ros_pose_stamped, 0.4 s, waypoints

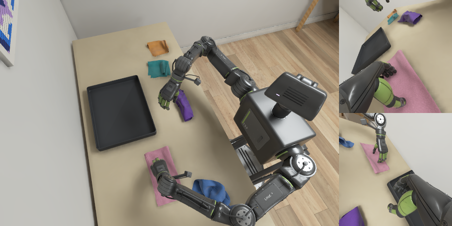R 410 -283 950, -1 0 -100, 87 49 0, 40, tips 15 19 124, 21 74 125, 4 74 125, -12 75 122, -27 77 110. L 549 -6 796, 0 -2 -100, 0 100 -2, 75, tips 15 -2 124, 21 -92 125, 4 -92 125, -12 -93 121, -27 -90 109. Base. Camera 618 275 1835, -18 -49 -85, -94 33 0
right_pose: {position: {x: 0.4101, y: -0.2834, z: 0.9500}, orientation: {x: -0.504, y: -0.864, z: 0.000, w: 0.004}}
right_gripper: {position: 0.0398}
right_thumb: {thumb_x: 0.0146, thumb_y: 0.0194, thumb_z: 0.1243}
right_index: {index_x: 0.0212, index_y: 0.0740, index_z: 0.1250}
right_middle: {middle_x: 0.0037, middle_y: 0.0743, middle_z: 0.1252}
right_ring: {ring_x: -0.0125, ring_y: 0.0751, ring_z: 0.1217}
right_little: {little_x: -0.0271, little_y: 0.0770, little_z: 0.1096}
left_pose: {position: {x: 0.5491, y: -0.0065, z: 0.7955}, orientation: {x: 0.001, y: 1.000, z: -0.012, w: 0.002}}
left_gripper: {position: 0.0753}
left_thumb: {thumb_x: 0.0145, thumb_y: -0.0015, thumb_z: 0.1241}
left_index: {index_x: 0.0213, index_y: -0.0919, index_z: 0.1252}
left_middle: {middle_x: 0.0037, middle_y: -0.0918, middle_z: 0.1250}
left_ring: {ring_x: -0.0123, ring_y: -0.0925, ring_z: 0.1215}
left_little: {little_x: -0.0266, little_y: -0.0903, little_z: 0.1087}
base: {forward: 0.0000, left: 0.0000, turn_left: 0.000}

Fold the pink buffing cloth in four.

right_pose: {position: {x: 0.4106, y: -0.2832, z: 0.9496}, orientation: {x: -0.503, y: -0.864, z: 0.001, w: 0.004}}
right_gripper: {position: 0.0397}
right_thumb: {thumb_x: 0.0147, thumb_y: 0.0191, thumb_z: 0.1243}
right_index: {index_x: 0.0212, index_y: 0.0741, index_z: 0.1250}
right_middle: {middle_x: 0.0038, middle_y: 0.0744, middle_z: 0.1251}
right_ring: {ring_x: -0.0124, ring_y: 0.0751, ring_z: 0.1216}
right_little: {little_x: -0.0272, little_y: 0.0772, little_z: 0.1096}
left_pose: {position: {x: 0.5493, y: -0.0067, z: 0.7910}, orientation: {x: 0.000, y: 1.000, z: -0.012, w: 0.002}}
left_gripper: {position: 0.0758}
left_thumb: {thumb_x: 0.0155, thumb_y: -0.0015, thumb_z: 0.1241}
left_index: {index_x: 0.0213, index_y: -0.0918, index_z: 0.1252}
left_middle: {middle_x: 0.0037, middle_y: -0.0920, middle_z: 0.1250}
left_ring: {ring_x: -0.0125, ring_y: -0.0922, ring_z: 0.1215}
left_little: {little_x: -0.0277, little_y: -0.0936, little_z: 0.1073}
base: {forward: 0.0001, left: 0.0000, turn_left: 0.000}
